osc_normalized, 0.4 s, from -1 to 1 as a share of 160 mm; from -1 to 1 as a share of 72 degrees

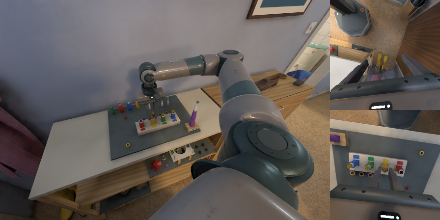R 498 -333 93, 0 0 -100, 41 91 0, 28. L 470 479 257, 0 0 -100, 0 100 0, 128. Base. Head -44 44. Camera 113 -57 599, 51 -50 -70, -70 -72 0

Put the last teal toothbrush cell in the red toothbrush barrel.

[0.043, -0.041, 0.097, 0.000, 0.000, 0.000, 0.57, 0.000, 0.000, 0.000, 0.000, 0.000, 0.000, -1.00, 0.000, 0.000, 0.000, 0.000, 0.000]
